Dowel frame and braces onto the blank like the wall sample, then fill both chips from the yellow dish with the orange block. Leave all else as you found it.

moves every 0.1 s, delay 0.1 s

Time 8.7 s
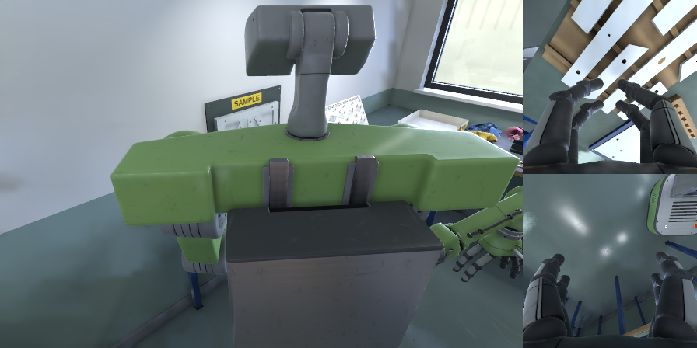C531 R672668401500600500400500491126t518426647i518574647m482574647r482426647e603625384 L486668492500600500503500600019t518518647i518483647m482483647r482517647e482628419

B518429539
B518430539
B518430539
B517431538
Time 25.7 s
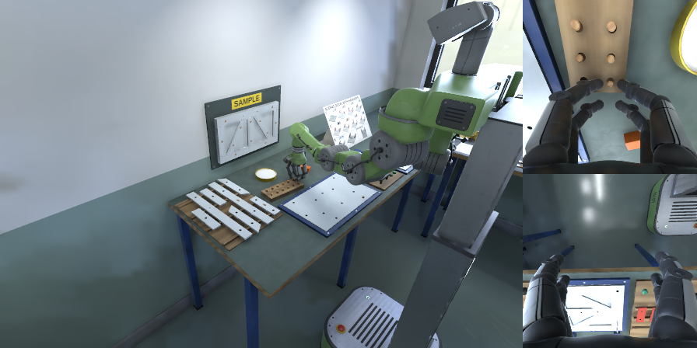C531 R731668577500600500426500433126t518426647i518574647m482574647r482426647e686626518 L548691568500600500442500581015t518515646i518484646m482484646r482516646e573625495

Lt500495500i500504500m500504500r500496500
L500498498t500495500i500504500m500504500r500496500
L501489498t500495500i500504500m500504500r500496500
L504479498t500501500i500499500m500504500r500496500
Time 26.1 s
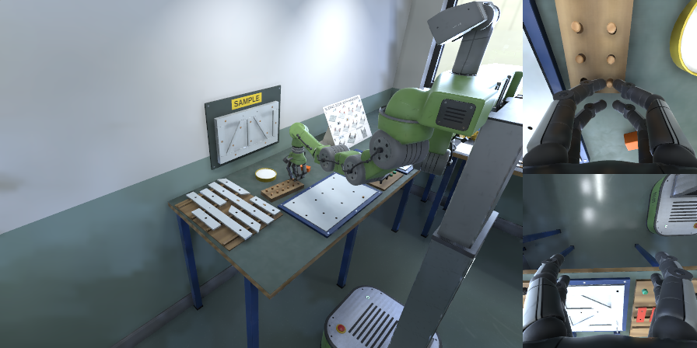C531 R731668577500600500426500433126t518426647i518574647m482574647r482426647e686626518 L548690568500600500442500581007t518510647i518487647m482489646r482511646e573625495

L519477497m500505500r500496500
L535482496t500501499m500505500r500496500
L547489496m500504500r500495500
L552495497t500496499i500505498m500503498r500497498
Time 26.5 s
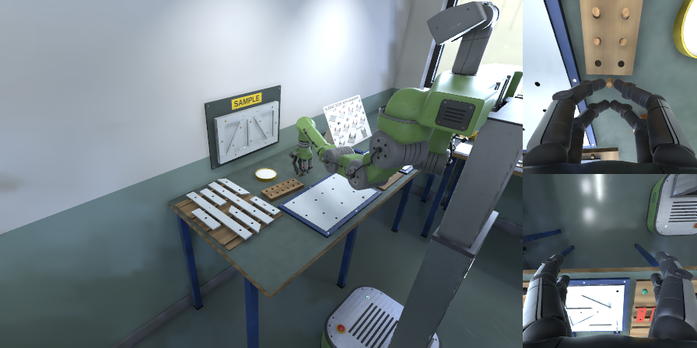C531 R731668577500600500426500433126t518426647i518574647m482574647r482426647e686626518 L560682567500600501442499581009t518512646i518486647m482493647r482507647e579627492

L554499496t500498500i500502500m500503500r500497500
L554499496t500501500i500499500m500501499r500499499
L554499496t500498499i500504499m500506498r500494498
L554499496t500496498i500507497m500508496r500492496
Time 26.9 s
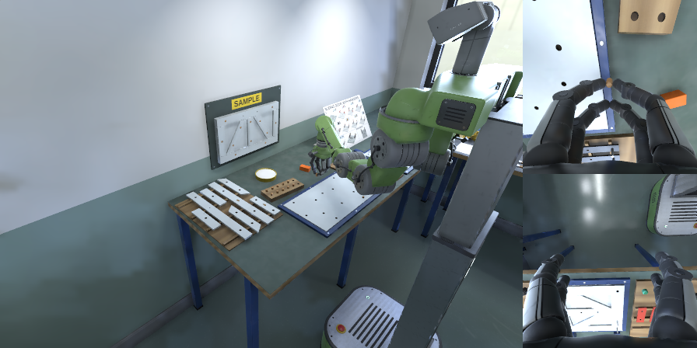C531 R731668577500600500426500433126t518426647i518574647m482574647r482426647e686626518 L582682566500600501442499581008t518511646i518487646m482494647r482507647e590631489

L553498496r500492497
L553499496i500505498
L554500496
L553502496
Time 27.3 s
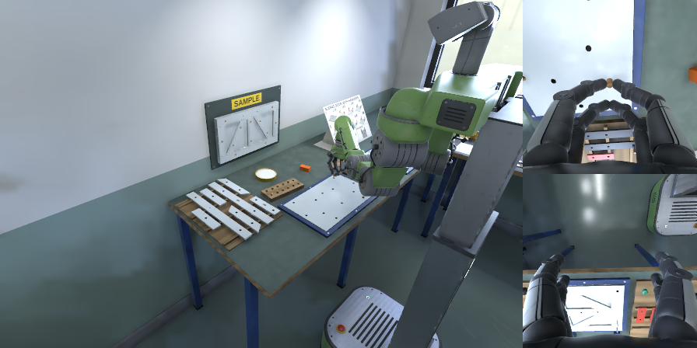C531 R731668577500600500426500433126t518426647i518574647m482574647r482426647e686626518 L604682564499600500442499581006t518510646i518488646m482494646r482506647e599632488

L551506496
L547510497
L534516497
L519518497
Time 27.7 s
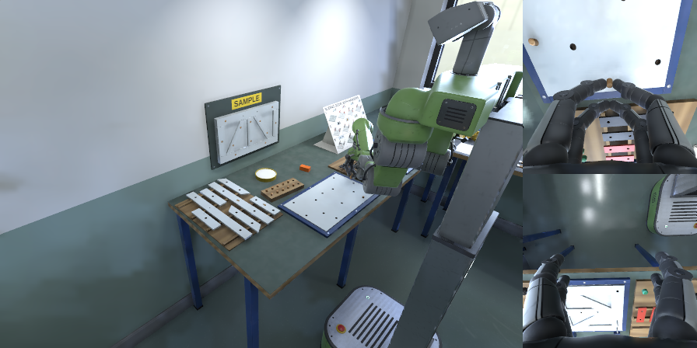C531 R732668577500600500426500433126t518426647i518574647m482574647r482426647e686626518 L623686563499600500442500581006t518510646i518488646m482494646r482506647e608633488

L508513498
hold
hold
hold
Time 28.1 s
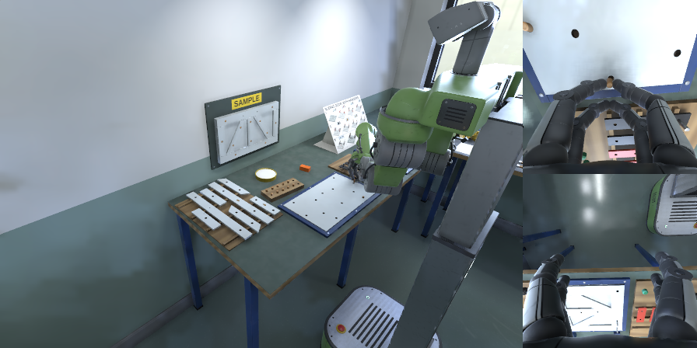C531 R731668577500600500426500433126t518426647i518574647m482574647r482426647e686626518 L625690563500600500442500581006t518510646i518488646m482494646r482506647e608635488

hold
hold
L499501499
L498502499
L498504499
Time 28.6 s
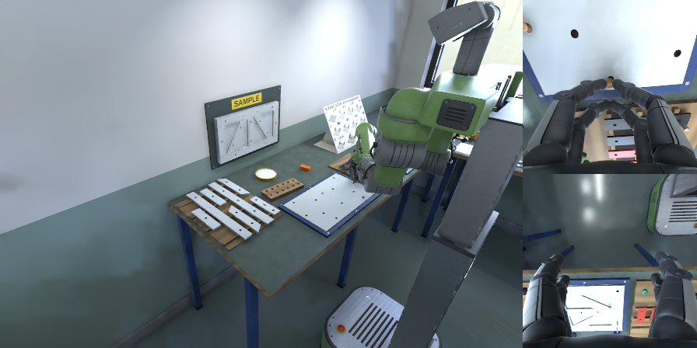C531 R731668577500600500426500433126t518426647i518574647m482574647r482426647e686626518 L625690563500600500442500581006t518510646i518488646m482494646r482506647e608635488

L499505499
L499505499
L500504499
hold
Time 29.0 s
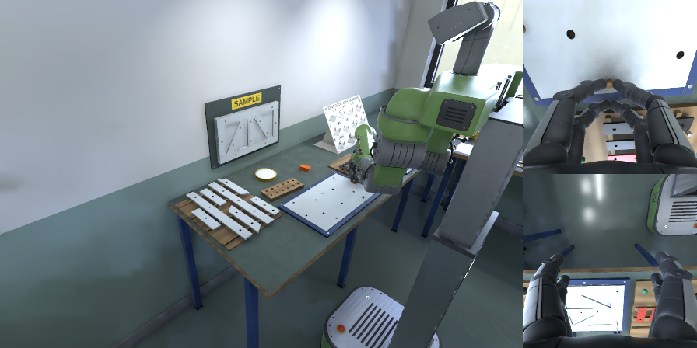C531 R731668577500600500426500433126t518426647i518574647m482574647r482426647e686626518 L625693563500600500442500581006t518510646i518488646m482494646r482506647e608636488

hold
hold
Lt500498499i500502499m500504498r500496498
Lt500499500i500501500m500501500r500499500
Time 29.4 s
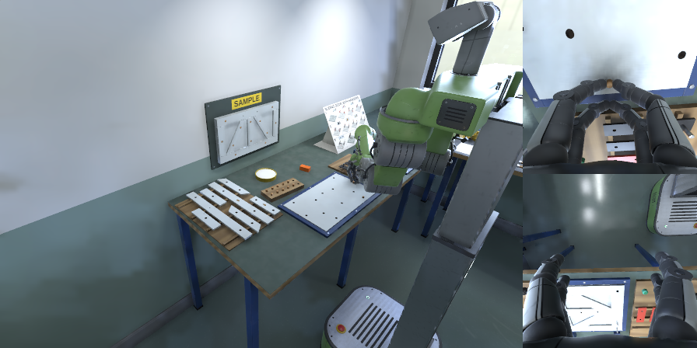C531 R731668577500600500426500433126t518426647i518574647m482574647r482426647e686626518 L625693563500600500442500581006t518510646i518488646m482494646r482506647e608636488

Lt500501500i500499500m500499500r500501500
Lt500502500i500498500m500498500r500502500
Lt500503500i500498500m500498500r500502500
Lt500503500i500497500m500497500r500503500
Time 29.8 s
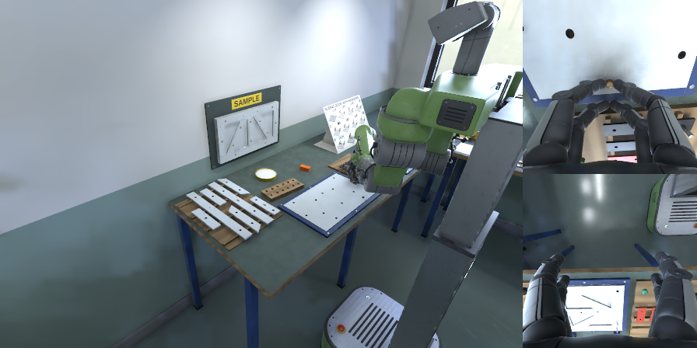C531 R731668577500600500426500433126t518426647i518574647m482574647r482426647e686626518 L625693563500600500442500581011t518513646i518486646m482492647r482508647e608636488

Lt500505500i500495500m500491500r500509500
Li500497501
Li500499501
Lm500497500
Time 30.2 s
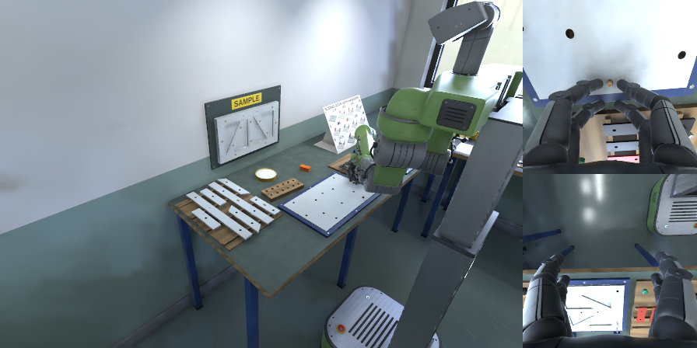C531 R731668577500600500426500433126t518426647i518574647m482574647r482426647e686626518 L625693563500600500442500581019t518517646i518483646m482484647r482516647e608636488

L499493498
L498480498
L487472498
L468476495
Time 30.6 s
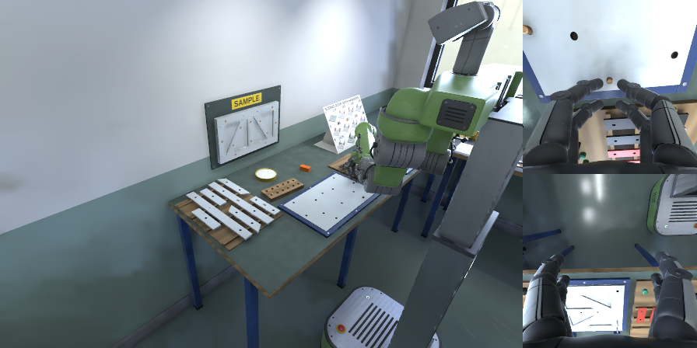C531 R731668577500600500426500433126t518426647i518574647m482574647r482426647e686626518 L623686563500600501442500581019t518518646i518482647m482483647r482517647e607634488

L452485493
L443493492
L441497492
L442499492
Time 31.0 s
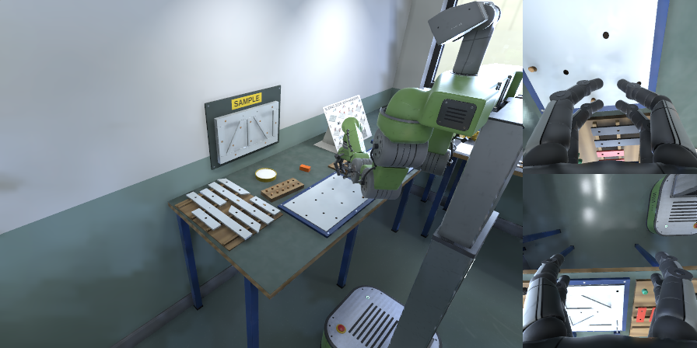C531 R731668577500600500426500433126t518426647i518574647m482574647r482426647e686626518 L601682561501600501442500581019t518518646i518482647m482483647r482517647e598635485

L442499492
L442499492
L442499491
L442499491
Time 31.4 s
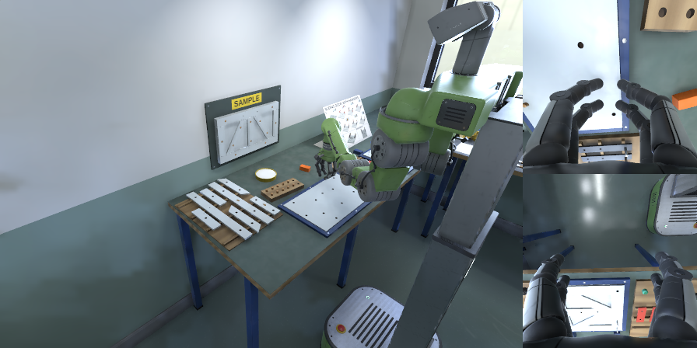C531 R731668577500600500426500433126t518426647i518574647m482574647r482426647e686626518 L577682558501600500442500581019t518518646i518482647m482483647r482517647e588634483

L442500492
L442502492
L448506492
R500499499 L458509494
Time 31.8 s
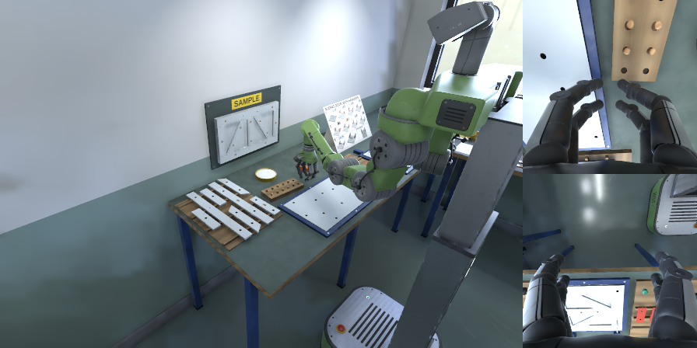C531 R731668577500600500426500433126t518426647i518574647m482574647r482426647e686626518 L554683556501600500442500581019t518518646i518482647m482483647r482517647e577633483

L473508496
L488504497
hold
hold
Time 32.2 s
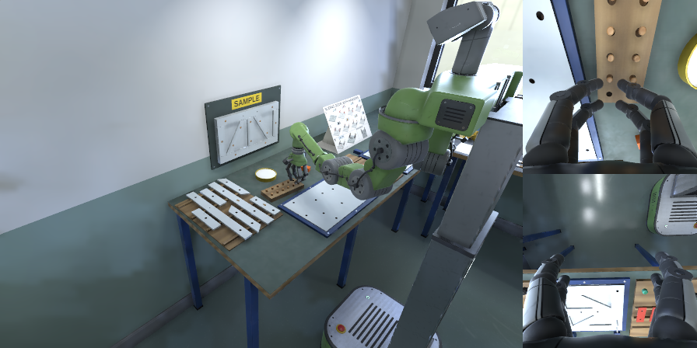C531 R731668577500600500426500433126t518426647i518574647m482574647r482426647e686626518 L546686555500600500442500581019t518518646i518482647m482483647r482517647e574633484

hold
L500505499
L500510498500499501500
L500512498
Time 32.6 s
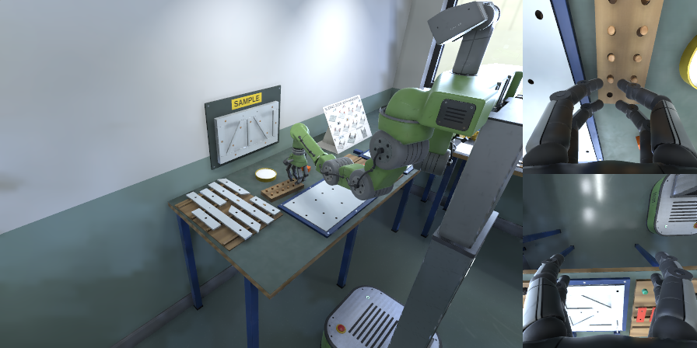C531 R731668577500600500426500433126t518426647i518574647m482574647r482426647e686626518 L546688555500600500441500581019t518518646i518482647m482483647r482517647e574634483

L501510499
L501506499500500500500
hold
hold
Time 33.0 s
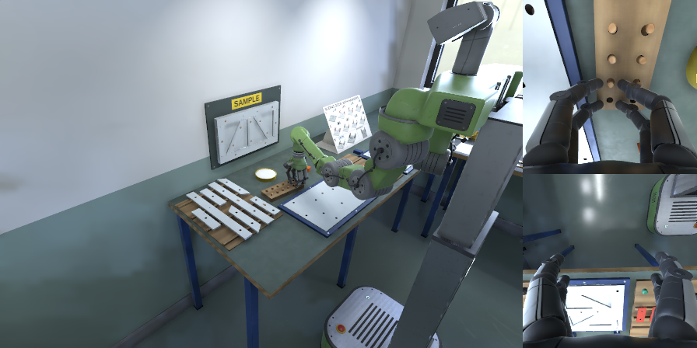C531 R731668577500600500426500433126t518426647i518574647m482574647r482426647e686626518 L547691555499600500441500581019t518518646i518483647m482483647r482517647e575635483

hold
hold
L499501498
hold
Lr500501500
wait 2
Lt500496501i500505500m500505500r500495500
hold
L500501499t500496500i500506500m500505500r500495500
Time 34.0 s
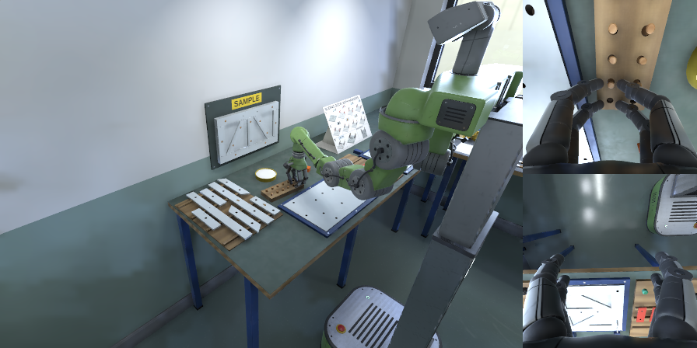C531 R731668577500600500426500433126t518426647i518574647m482574647r482426647e686626518 L546691555499600500441500581013t518515647i518486647m482486647r482514647e575635483

Lt500494500i500506500m500505500r500495500
Li500505500m500505500r500495500
Lt500499500i500501500m500505500r500495500
Lm500505500r500495500
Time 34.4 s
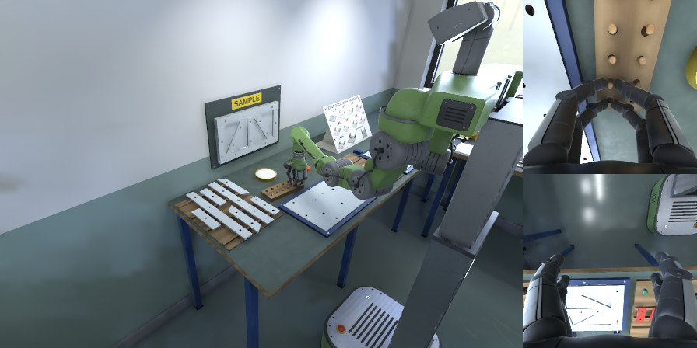C531 R731668577500600500426500433126t518426647i518574647m482574647r482426647e686626518 L547691555499600500441500581007t518511647i518489647m482491647r482509647e575635483

Lt500496498i500504498m500502499r500498499
Lt500492497i500509497m500505497r500495497
Lm500505497r500495497
Lt500494498
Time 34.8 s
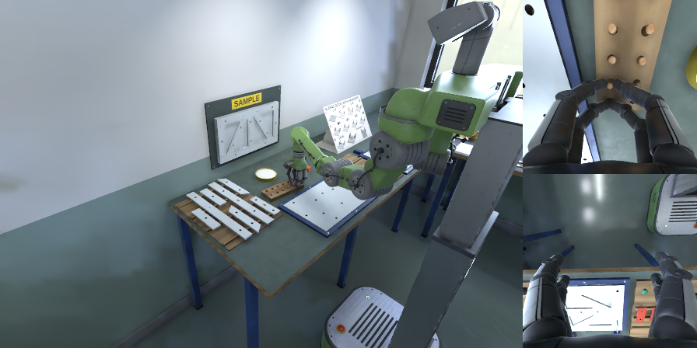C531 R731668577500600500426500433126t518426647i518574647m482574647r482426647e686626518 L547691555499600500441500581005t518510647i518489647m482494646r482507646e575635483

hold
L500494499
L501483499
L513477497t500495498i500507497m500503498
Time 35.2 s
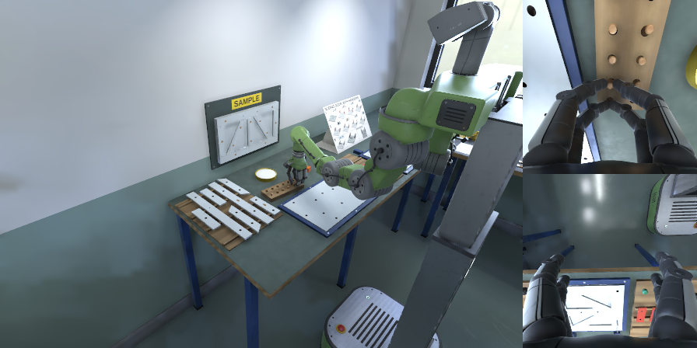C531 R731668577500600500426500433126t518426647i518574647m482574647r482426647e686626518 L547688555499600500441500581005t518510647i518489647m482494646r482507646e575634483

L532479494m500503499r500497499
L548487492
L556493491t500494498i500508497m500504498r500496498
L558498491m500505498
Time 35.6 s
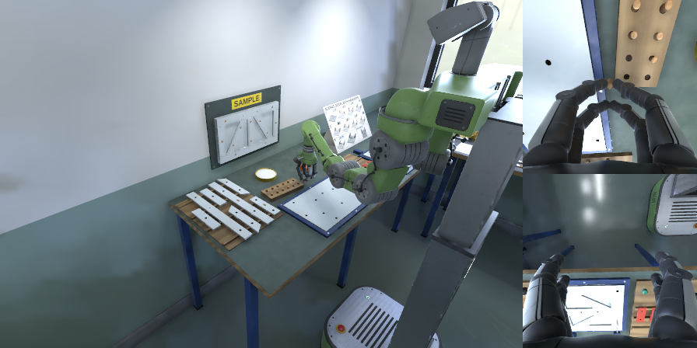C531 R732668577500600500426500433126t518426647i518574647m482574647r482426647e686626518 L564682552499600500441499581005t518510647i518489647m482494646r482507646e583636479

L558499491
L557499492
L557499491
L558500491
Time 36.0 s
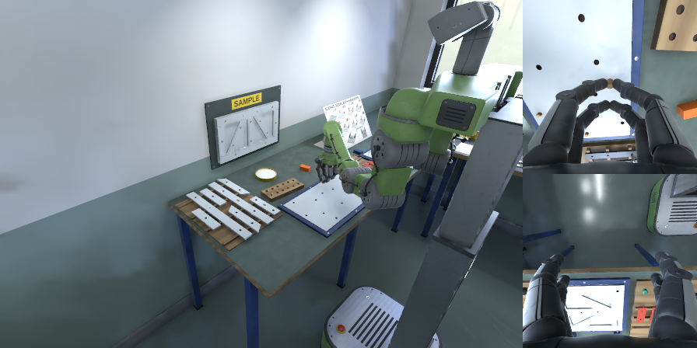C531 R731668577500600500426500433126t518426647i518574647m482574647r482426647e686626518 L587682549499600500441499581005t518510647i518489647m482494645r482507645e593639474

L558500491500500499500
L557503491
L555508491t500495498m500503499
L545513492t500494498m500504499
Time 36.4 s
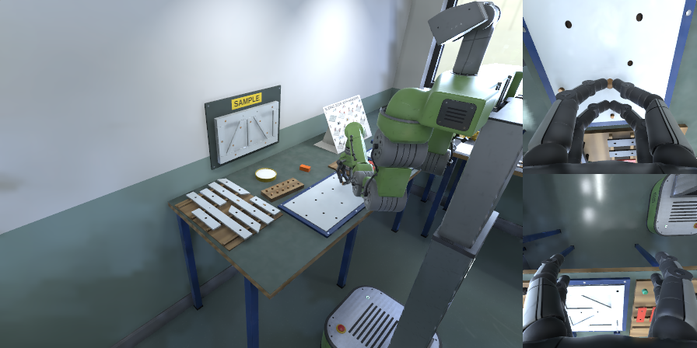C531 R731668577500600500426500433126t518426647i518574647m482574647r482426647e686626518 L611684545499600500441499581005t518510647i518489647m482494646r482507645e601641471

L530518495t500495498m500503499
L516517497i500507498r500497499
L506509498
hold
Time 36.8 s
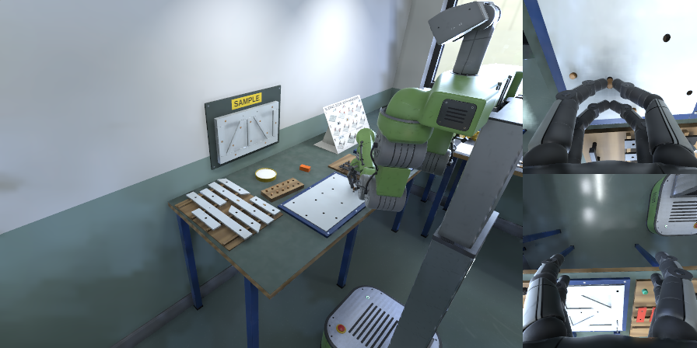C531 R731668577500600500426500433126t518426647i518574647m482574647r482426647e686626518 L620690544499600500441500581005t518510647i518489647m482494646r482507646e604645470

Lt500496498
hold
hold
hold
L499499500
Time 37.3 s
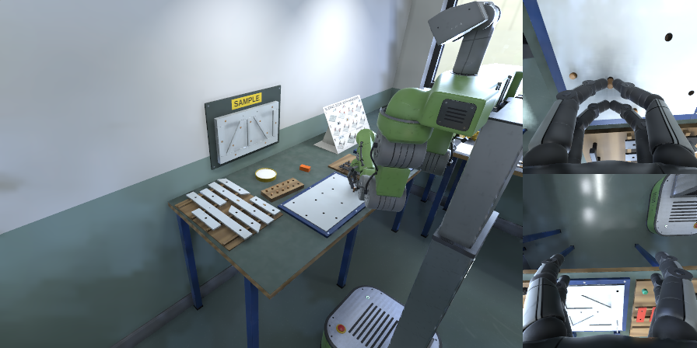C531 R731668577500600500426500433126t518426647i518574647m482574647r482426647e686626518 L619690544500600500441500581005t518511647i518489647m482494646r482507646e604645470

hold
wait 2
L500500498
L500501498
L500503498
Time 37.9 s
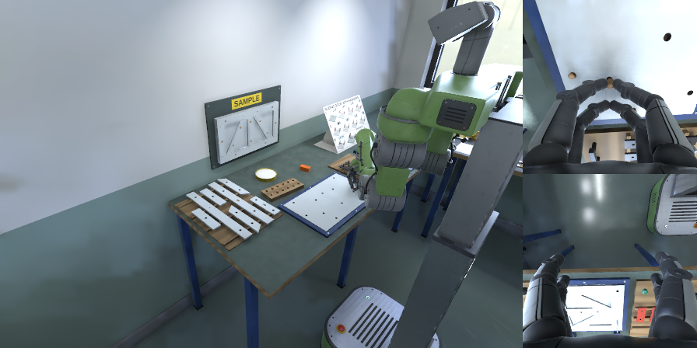C531 R731668577500600500426500433126t518426647i518574647m482574647r482426647e686626518 L619690544500600500441500581005t518511647i518489647m482494646r482507646e604645470

L500505498
L500505499
L500505499
L500503499
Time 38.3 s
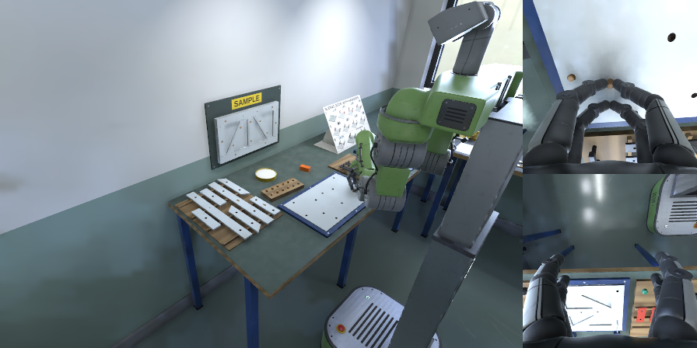C531 R731668577500600500426500433126t518426647i518574647m482574647r482426647e686626518 L619692544500600500441500581005t518511647i518489647m482494646r482507646e604646470

hold
hold
hold
hold
Lt500498499i500504498m500501499r500498499
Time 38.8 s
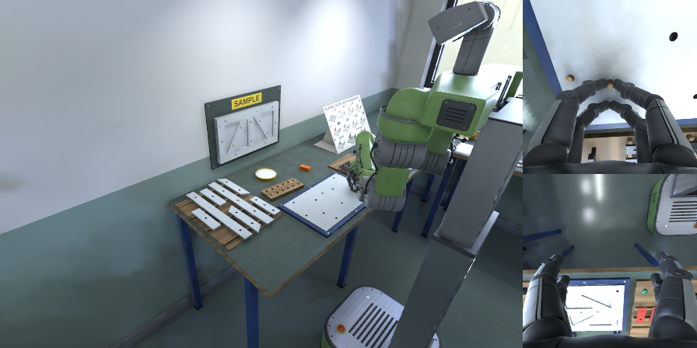C531 R731668577500600500426500433126t518426647i518574647m482574647r482426647e686626518 L619693544500600500441500581005t518511647i518489647m482494646r482507646e604646470

Lt500501500i500501500m500501500r500499500
Li500499500m500499500r500501500
L500500499t500501500i500498500m500498500r500502500
Lt500502500i500497500m500497500r500503500
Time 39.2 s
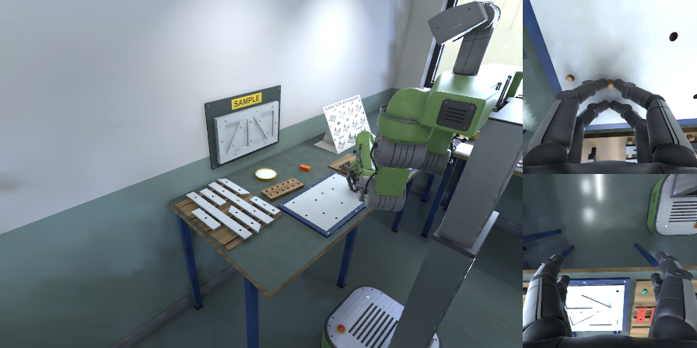C531 R731668577500600500426500433126t518426647i518574647m482574647r482426647e686626518 L619693544500600500441500581007t518512647i518489647m482492646r482508646e604646470

Lt500503500i500496500m500497500r500503500
Lt500507499i500492500m500492500r500508500
Lt500507500i500492500
Lt500504500m500494501r500506501
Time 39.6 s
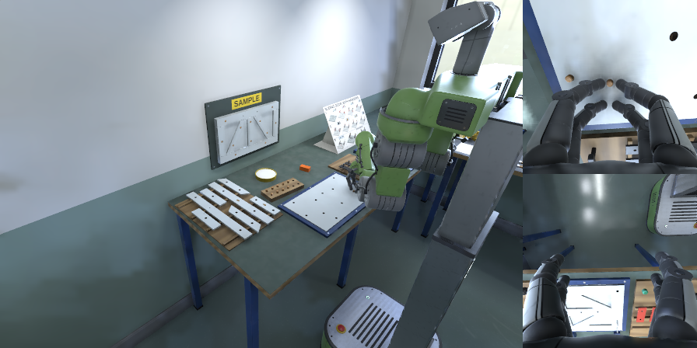C531 R731668577500600500426500433126t518426647i518574647m482574647r482426647e686626518 L619693544500600500441500581019t518519647i518483646m482486646r482514646e604646470

Lt500499500i500496500
L500493498
L499482498i500499500
L490475501i500502500
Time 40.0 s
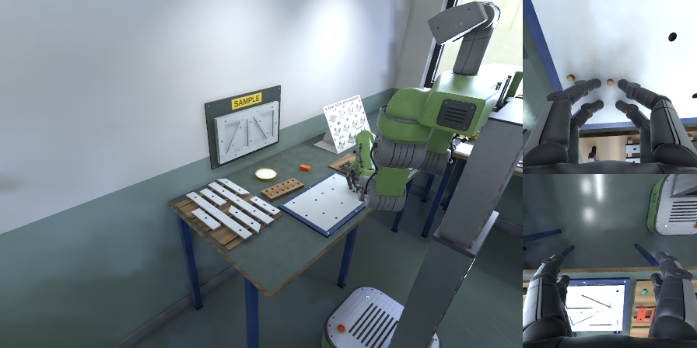C531 R731668577500600500426500433126t518426647i518574647m482574647r482426647e686626518 L619690544500600500441500581022t518518647i518479647m482483647r482517647e604645470

L474476505i500503500
L460483508
L452491510
L449496511
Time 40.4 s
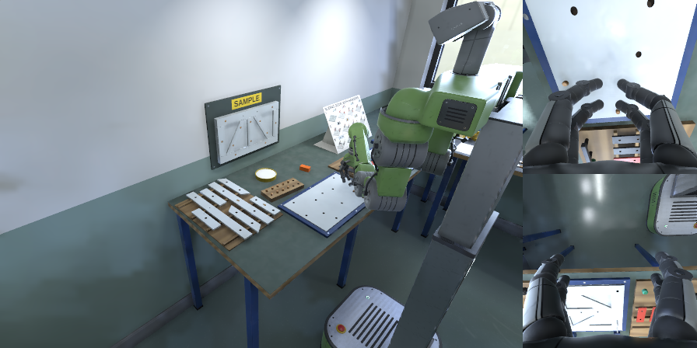C531 R731668577500600500426500433126t518426647i518574647m482574647r482426647e686626518 L605683547500600500441500581019t518518647i518482647m482483647r482517647e599640473

L448498511
L448499510
L448498510
L448498511
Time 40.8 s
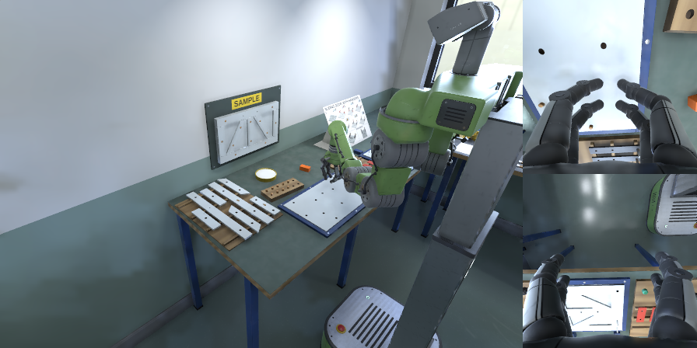C531 R731668577500600500426500433126t518426647i518574647m482574647r482426647e686626518 L583682553500600500441500581019t518518647i518482646m482483647r482517647e591638478

L448498511
L448499510
L449499510
L449501510
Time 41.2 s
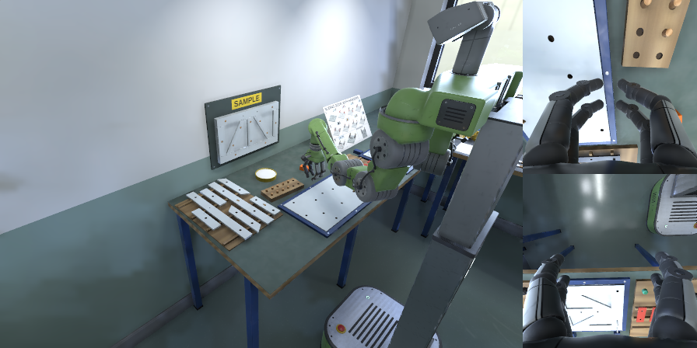C531 R731668577500600500426500433126t518426647i518574647m482574647r482426647e686626518 L562682558500600499441501581019t518518647i518482646m482483647r482517647e581633485

L449503511
L455506509
L464508507
L477507504
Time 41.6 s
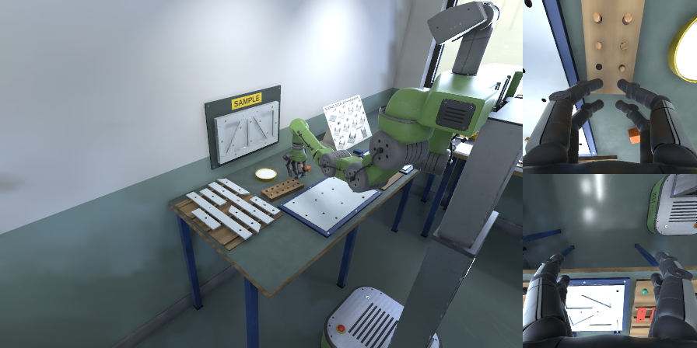C531 R731668577500600500426500433126t518426647i518574647m482574647r482426647e686626518 L543685562500600499441501581019t518518647i518482646m482483647r482517647e571627491

hold
L499500499
L501499499501501500500
L500499499
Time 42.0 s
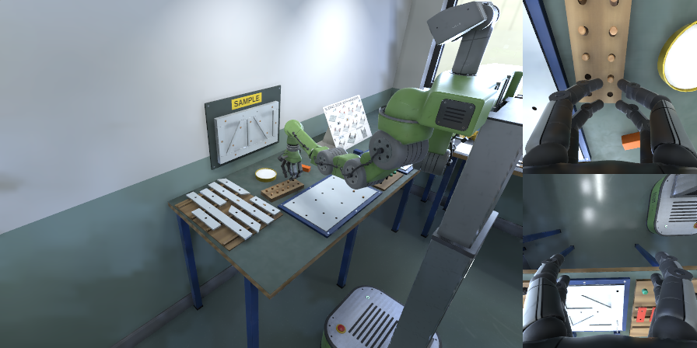C531 R731668577500600500426500433126t518426647i518574647m482574647r482426647e686626518 L541686563500600500441500581019t518518647i518482646m482483647r482517647e570627492

hold
hold
L500505499
L501511500500499500500
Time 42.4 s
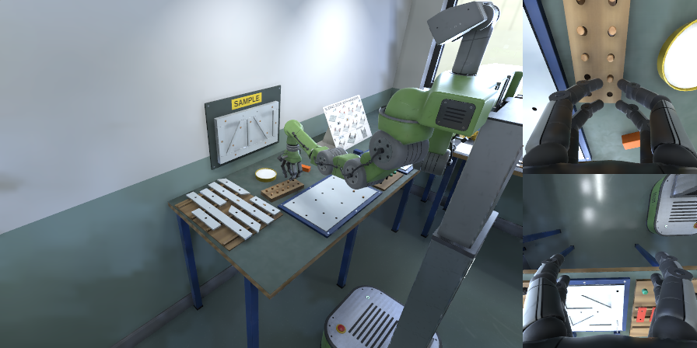C531 R731668577500600500426500433126t518426647i518574647m482574647r482426647e686626518 L541686563500600500442500581019t518518647i518482646m482483647r482517647e570627491

L501513500
L500511499
L500507498500500501500
hold
